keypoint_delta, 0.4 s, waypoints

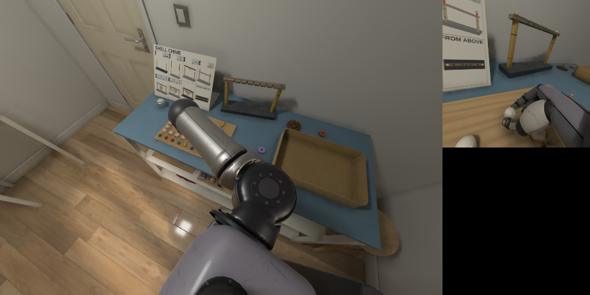R -114 665 592, -16 79 59, 95 -4 31, 10, tips 13 23 104, 13 53 106, 6 37 58, -8 35 51. Base. Head -55 58. Camera 1492, 0 85 53, 100 0 0

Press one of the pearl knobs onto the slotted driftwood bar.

R503471503509500503491500497t501505499i501495499m500500501r500500500 B500500500
